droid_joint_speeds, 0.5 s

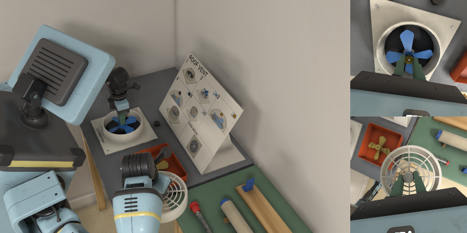R joints 124 82 -63 139 -77 87 -150, 379 -292 183, 37 23 -90, 50 -86 -1, 27. L joints 126 46 -92 114 -85 91 -118, 462 193 59, -1 0 -100, -11 -99 0, 20. Torso joints 365. Base. Camera 46 -972 1118, 38 66 -65, 86 -50 -1

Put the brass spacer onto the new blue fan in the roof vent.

[0.00, 0.00, 0.00, 0.00, 0.00, 0.00, 0.00, 0.86, 0.00, 0.00, 0.00, 0.00, 0.00, -0.01, 0.00, 0.70, 0.000, 0.000, 0.000, 0.000]
